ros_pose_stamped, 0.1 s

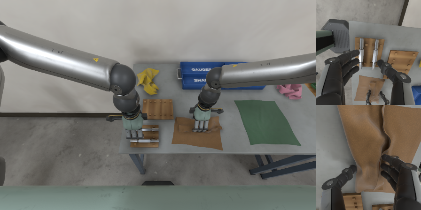R 469 -207 26, -3 0 -100, -100 -3 3, 59, tips 0 -39 145, 23 40 147, 0 38 146, -23 38 147. L 391 92 120, 7 0 -100, 100 1 7, 43, tips 0 31 145, 23 -30 147, 0 -30 147, -23 -30 147. Base. Head 0 54. Camera 128 -1 668, 58 0 -81, 0 -100 0
right_pose: {position: {x: 0.4693, y: -0.2074, z: 0.0259}, orientation: {x: 0.717, y: -0.697, z: -0.010, w: 0.008}}
right_gripper: {position: 0.0590}
right_thumb: {thumb_x: 0.0000, thumb_y: -0.0391, thumb_z: 0.1447}
right_index: {index_x: 0.0230, index_y: 0.0401, index_z: 0.1468}
right_middle: {middle_x: 0.0000, middle_y: 0.0376, middle_z: 0.1464}
right_ring: {ring_x: -0.0230, ring_y: 0.0385, ring_z: 0.1466}
left_pose: {position: {x: 0.3907, y: 0.0920, z: 0.1203}, orientation: {x: 0.704, y: 0.709, z: 0.026, w: 0.027}}
left_gripper: {position: 0.0430}
left_thumb: {thumb_x: 0.0000, thumb_y: 0.0310, thumb_z: 0.1453}
left_index: {index_x: 0.0230, index_y: -0.0295, index_z: 0.1470}
left_middle: {middle_x: 0.0000, middle_y: -0.0297, middle_z: 0.1467}
left_ring: {ring_x: -0.0230, ring_y: -0.0297, ring_z: 0.1468}
base: {forward: 0.0000, left: 0.0000, turn_left: 0.000}
head: {pan: -0.001, tilt: 0.949}

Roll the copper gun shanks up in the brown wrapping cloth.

right_pose: {position: {x: 0.4693, y: -0.2079, z: 0.0190}, orientation: {x: 0.717, y: -0.697, z: -0.010, w: 0.007}}
right_gripper: {position: 0.0642}
right_thumb: {thumb_x: 0.0000, thumb_y: -0.0411, thumb_z: 0.1447}
right_index: {index_x: 0.0230, index_y: 0.0391, index_z: 0.1468}
right_middle: {middle_x: 0.0000, middle_y: 0.0396, middle_z: 0.1464}
right_ring: {ring_x: -0.0230, ring_y: 0.0395, ring_z: 0.1467}
left_pose: {position: {x: 0.3908, y: 0.0921, z: 0.1200}, orientation: {x: 0.704, y: 0.709, z: 0.026, w: 0.027}}
left_gripper: {position: 0.0432}
left_thumb: {thumb_x: 0.0000, thumb_y: 0.0310, thumb_z: 0.1452}
left_index: {index_x: 0.0230, index_y: -0.0297, index_z: 0.1469}
left_middle: {middle_x: 0.0000, middle_y: -0.0297, middle_z: 0.1466}
left_ring: {ring_x: -0.0230, ring_y: -0.0295, ring_z: 0.1467}
base: {forward: -0.0001, left: 0.0002, turn_left: 0.000}
head: {pan: -0.003, tilt: 0.949}
